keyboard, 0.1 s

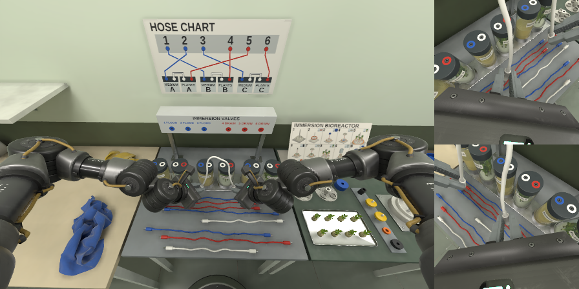R 75 572 329, -43 73 54, 65 -17 74, 12. L -68 573 331, 44 73 53, 62 18 -76, 12. Base. Head 0 45. Camera 781, 0 70 71, 100 0 0

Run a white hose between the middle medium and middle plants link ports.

R> a5 r5 w9 i2 e2 j3 x12 L> d1 r5 w8 i2 q1 l3 x12
